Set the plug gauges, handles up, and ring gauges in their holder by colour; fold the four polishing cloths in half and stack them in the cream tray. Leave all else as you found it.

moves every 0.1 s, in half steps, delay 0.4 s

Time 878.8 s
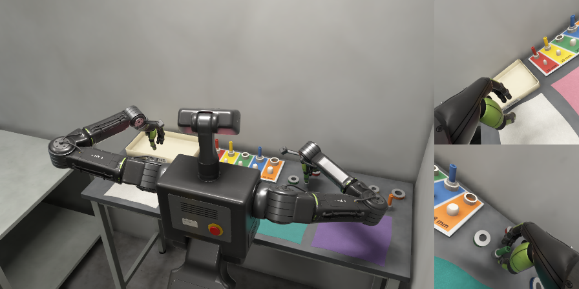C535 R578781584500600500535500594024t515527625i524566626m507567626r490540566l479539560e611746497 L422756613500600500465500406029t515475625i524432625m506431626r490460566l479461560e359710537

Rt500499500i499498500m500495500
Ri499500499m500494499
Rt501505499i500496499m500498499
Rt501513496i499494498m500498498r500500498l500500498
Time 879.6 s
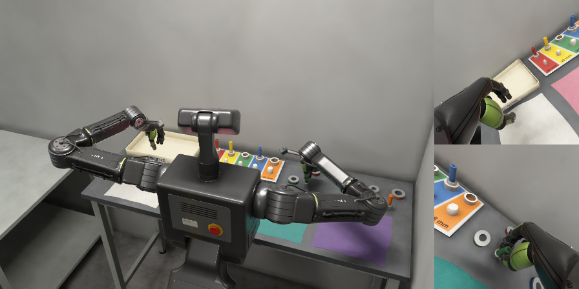C535 R578781584500600500535500594008t515534625i524557626m507557625r490540566l479539559e611746497 L422756613500600500465500406029t515475625i524432625m506431626r490460566l479461560e359710537

Rl500500498
Rr500500497l500500498
hold
R500492498r500501497l500501498
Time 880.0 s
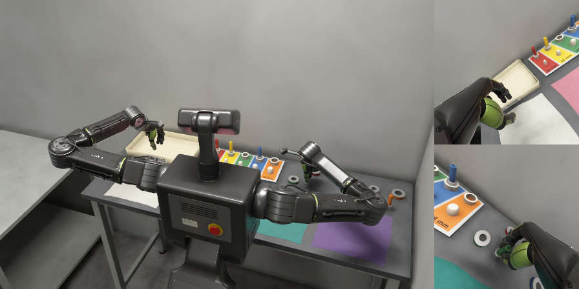C535 R578781584500600500535500594006t514536624i524557626m506556625r490540562l479540556e611746497 L422756613500600500465500406029t515475625i524432625m506431626r490460566l479461560e359710537

R500480498
R500466498
R500454498r500501498l500501498
R496444501t502513496i497491497 L500498498
R487442504500498500500t502515495i497490496m500495497
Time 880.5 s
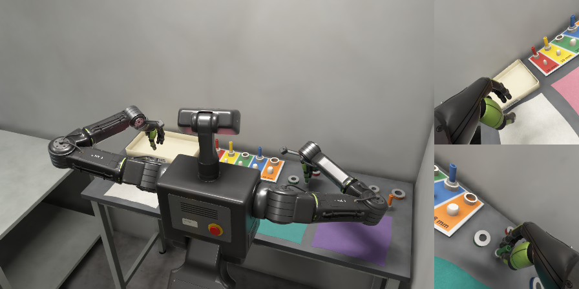C535 R578780584500600500535500593006t514536624i525557626m506556625r490541558l479540553e611745497 L422756613500600500465500406029t515475625i524432625m506431626r490460566l479461560e359710537

R469452513500496500500t502517495i497489496m500494497r499502499
R447468524500494500500t502518494
R428484531500492502500
R419494535500490500500
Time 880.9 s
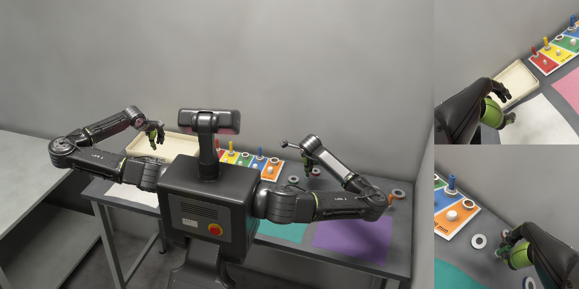C535 R578772584500600500535500593006t514536624i524557626m506556625r490542556l478541551e611743499 L422756613500600500465500406029t515475625i524432625m506431626r490460566l479461560e359710537

R417496537500490500500
R417496535502490500500
R417496535502490500500
R419496535500490500500
